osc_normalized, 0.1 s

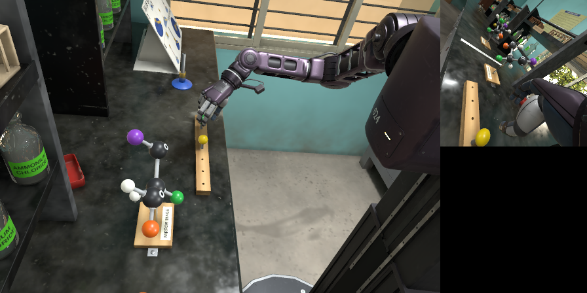R 431 -286 151, 26 16 -95, 54 79 28, 42, tips 12 12 104, 20 67 105, 5 67 105, -8 34 55, -18 33 50. Base. Camera 442 474 727, -6 -75 -66, -99 -4 13

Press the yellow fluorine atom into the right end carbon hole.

[0.000, 0.000, 0.000, 0.000, 0.000, 0.000, -0.05, 0.000, 0.000, 0.000, 0.000, 0.000, 0.000, 0.000, 0.000, 0.000, 0.000, 0.000, 0.000, 0.000, 0.000, 0.000, 0.007, -0.040, -0.001]
